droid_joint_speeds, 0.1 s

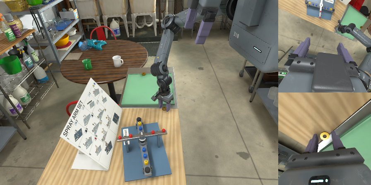R joints 56 45 -106 96 -51 -27 -89, 340 -245 863, -1 0 -100, 69 -73 -1, 45. L joints 150 25 -97 127 -62 43 -155, 306 25 1454, 15 -13 -98, 1 -99 13, 94. Torso joints 625. Base. Camera 538 587 1687, -4 -78 -63, -99 12 -8

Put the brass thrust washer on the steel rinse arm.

[0.01, -0.03, 0.01, -0.05, 0.00, 0.03, -0.02, 0.74, 0.00, 0.00, 0.00, 0.00, 0.00, 0.00, 0.00, 0.00, 0.000, 0.000, 0.000, 0.00]
